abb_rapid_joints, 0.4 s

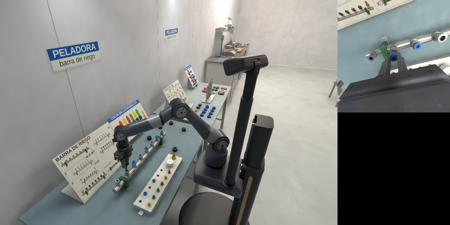R joints -39 50 53 0 76 39, 516 364 146, 0 0 -100, 0 -100 0, 20. Torso joints 505. Base. Camera -69 985 925, 38 -80 -47, -90 -43 -1
MoveAbsJ [-38.6,50.2,53.0,0.1,76.4,38.5], vmax, fine, tool0;
g_MoveTo 20.0;
Set_torso [505.5];
Set_base [0.0,0.0,0.0];

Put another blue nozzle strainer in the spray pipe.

MoveAbsJ [-38.6,51.9,55.2,0.1,72.6,38.6], vmax, fine, tool0;
g_MoveTo 14.1;
